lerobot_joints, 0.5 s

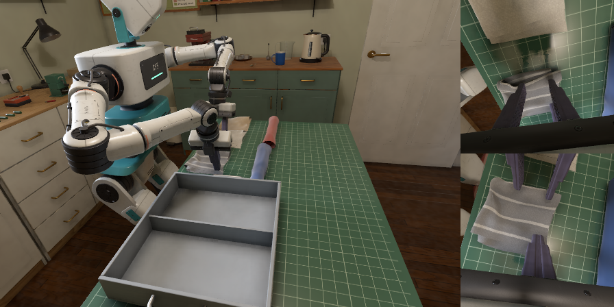R joints 71 60 -80 118 -88 71 -37, 391 -163 18, -1 38 -92, 100 1 0, 0. L joints 97 12 -101 102 98 -66 -11, 372 -69 49, -4 -24 -97, 99 -15 0, 45. Torso joints 294. Base. Camera 589 -904 508, -17 85 -50, 98 17 -5
{"right_j1.pos": 71.3, "right_j2.pos": 60.5, "right_j3.pos": -79.8, "right_j4.pos": 117.7, "right_j5.pos": -87.5, "right_j6.pos": 70.5, "right_j7.pos": -36.6, "right_grip.pos": 0, "left_j1.pos": 96.8, "left_j2.pos": 12.2, "left_j3.pos": -100.6, "left_j4.pos": 101.9, "left_j5.pos": 97.6, "left_j6.pos": -65.9, "left_j7.pos": -10.7, "left_grip.pos": 35, "t1.pos": 294.3, "forward.pos": 0.0, "left.pos": 0.0, "turn_left.pos": 0.0}

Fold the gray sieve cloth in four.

{"right_j1.pos": 71.2, "right_j2.pos": 60.4, "right_j3.pos": -79.9, "right_j4.pos": 117.6, "right_j5.pos": -87.8, "right_j6.pos": 70.4, "right_j7.pos": -36.6, "right_grip.pos": 3, "left_j1.pos": 94.0, "left_j2.pos": 11.3, "left_j3.pos": -102.7, "left_j4.pos": 101.0, "left_j5.pos": 94.2, "left_j6.pos": -63.8, "left_j7.pos": -10.1, "left_grip.pos": 35, "t1.pos": 294.2, "forward.pos": -0.1, "left.pos": 0.0, "turn_left.pos": 0.0}
